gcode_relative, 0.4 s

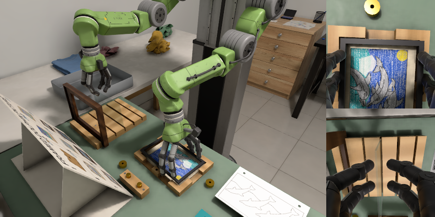R 461 -198 142, 0 0 -100, -100 1 0, 17, tips 18 -16 147, 18 17 147, -18 18 147, -18 -17 147. L 448 227 37, 7 33 -94, 100 -5 6, 105, tips 19 62 148, 18 -59 148, -18 -69 147, -18 72 146. Base. Camera 866 528 610, -60 -56 -58, -68 73 0

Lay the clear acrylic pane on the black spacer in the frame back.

T1 G91 G1 X0.3 Y-0.1 Z-3.6 A0.0 B0.0 C0.0 S1.5
T1 M100 (thumb) 0.0 7.6 0.0
T1 M100 (index) 0.0 -7.7 0.1
T1 M100 (middle) 0.0 -6.3 0.1
T1 M100 (ring) 0.0 6.7 0.1
T2 G91 G1 X-1.4 Y1.2 Z-2.8 A3.5 B-0.7 C0.1 S89.8
T2 M100 (ring) 0.0 -1.9 -0.1
